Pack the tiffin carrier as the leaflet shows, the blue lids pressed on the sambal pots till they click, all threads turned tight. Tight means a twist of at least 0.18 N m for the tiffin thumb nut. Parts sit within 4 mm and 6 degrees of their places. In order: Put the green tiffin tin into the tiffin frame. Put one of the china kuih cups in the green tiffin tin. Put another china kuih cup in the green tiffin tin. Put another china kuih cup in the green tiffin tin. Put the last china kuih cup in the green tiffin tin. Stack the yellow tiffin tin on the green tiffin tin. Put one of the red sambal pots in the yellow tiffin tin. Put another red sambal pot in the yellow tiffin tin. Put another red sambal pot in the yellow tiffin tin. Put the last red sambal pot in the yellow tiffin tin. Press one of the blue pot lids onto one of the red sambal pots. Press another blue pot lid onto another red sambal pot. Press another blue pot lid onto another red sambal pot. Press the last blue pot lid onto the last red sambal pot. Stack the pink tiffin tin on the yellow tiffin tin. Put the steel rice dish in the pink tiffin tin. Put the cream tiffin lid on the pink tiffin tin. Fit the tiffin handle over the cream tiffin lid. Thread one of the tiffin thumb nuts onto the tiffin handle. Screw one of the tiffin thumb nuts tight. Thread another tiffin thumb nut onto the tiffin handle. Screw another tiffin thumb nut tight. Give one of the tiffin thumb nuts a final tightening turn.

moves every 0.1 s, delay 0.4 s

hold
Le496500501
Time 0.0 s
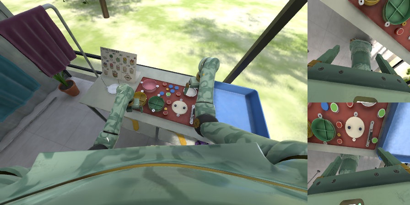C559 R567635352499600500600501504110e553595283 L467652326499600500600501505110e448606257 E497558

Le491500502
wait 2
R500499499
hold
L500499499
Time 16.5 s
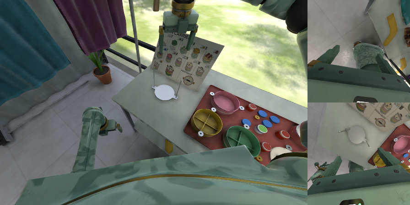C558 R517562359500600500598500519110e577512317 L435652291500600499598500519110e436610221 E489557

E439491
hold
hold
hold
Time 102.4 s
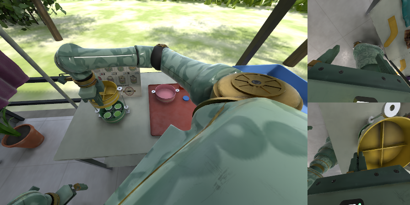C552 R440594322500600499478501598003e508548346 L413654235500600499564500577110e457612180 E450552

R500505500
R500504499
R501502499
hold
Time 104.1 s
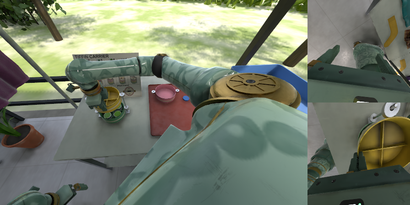C552 R440604322500600499478501598003e509556344 L413654235500600499564500577110e457612180 E450552

R501509499
R501513500
R500518500
R500521500
R500522500
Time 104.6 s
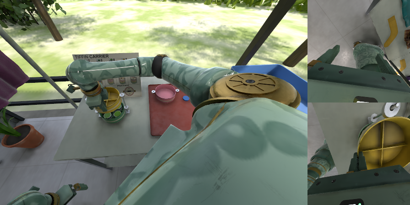C552 R440605322500600499478501598003e509557344 L413654235500600499564500577110e457612180 E450552

R501521500
R501518500
R501513500
R500506500
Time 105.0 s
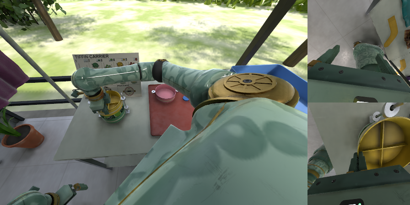C552 R440613322500600499478501598003e510561343 L413654235500600499564500577110e457612180 E450552

hold
hold
R500499500
hold
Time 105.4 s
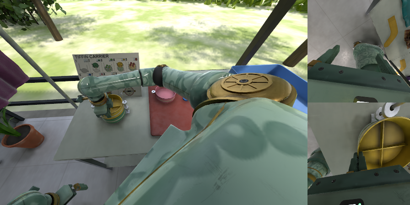C552 R440621322500600499478501598003e510566341 L413654235500600499564500577110e457612180 E450552

hold
hold
R500500500500500500515
hold
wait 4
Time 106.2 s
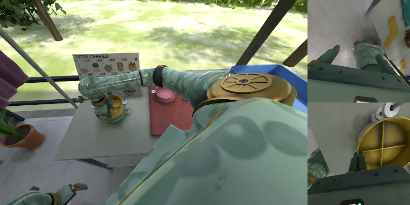C552 R440621322500600499478501598011e510566341 L413654235500600499564500577110e457612180 E450552

R501487500
R503474500500501500500
R513469504500504500500
R524471510500508500500
R535475517500510500500
R542483521500510499500
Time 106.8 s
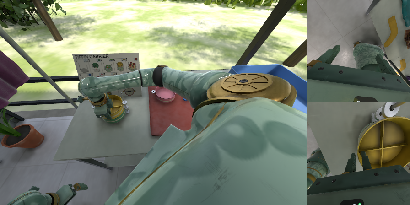C552 R440619322500600499478501598018e510565341 L413654235500600499564500577110e457612180 E450552

R546491525499509499500
R547496529499508499536
R547499531500506499500
R547501531500505499500
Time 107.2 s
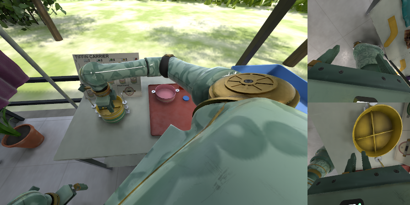C552 R449607327500600500488500599018e519557348 L413654235500600499564500577110e457612180 E450552

R547502532500504500500
R547503532500504500500
R547503533500504499500
R546504533500504499500
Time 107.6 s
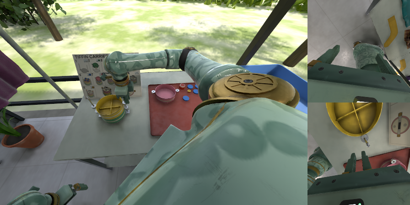C552 R469605338500600499500501600018e540552352 L413654235500600499564500577110e457612180 E450552

R545505532500503499500
R545505532500503500500
R546505533500503500500
R546505533500503499500
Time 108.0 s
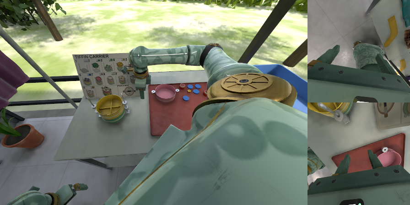C552 R489606352500600499506501600054e561548350 L413654235500600499564500577110e457612180 E450552

R545505532500504499500
R545506532501504500500
R545507532501504500500
R545507532500504500500
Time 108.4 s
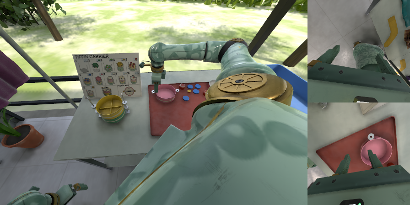C552 R508608366500600499511501599054e576542345 L413654235500600499564500577110e457612180 E450552

R545509532500505499500
R544510531501505499500
R543513529501507500500
R540515526500508500500
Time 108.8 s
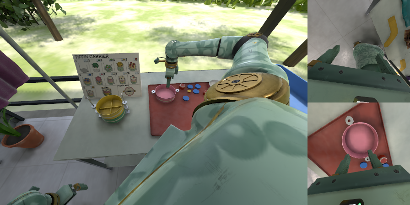C552 R527611380500600499516501599054e585537341 L413654235500600499564500577110e457612180 E450552

R534521521500510499500
R525526516500511499500
R516526510501509500500
R508522505501505500500
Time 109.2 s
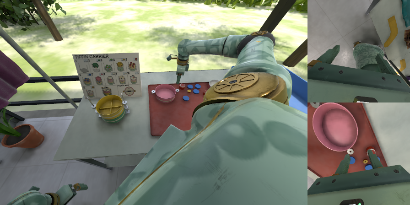C552 R546616394500600499524501597054e587536339 L413654235500600499564500577110e457612180 E450552

R503513501
R500505499
hold
hold
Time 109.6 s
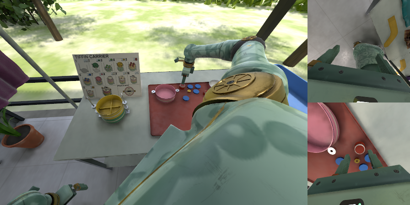C552 R558626401500600498538501593054e584540341 L413654235500600499564500577110e457612180 E450552

R498507500
R497514500500501501500
R497515500
R499512500
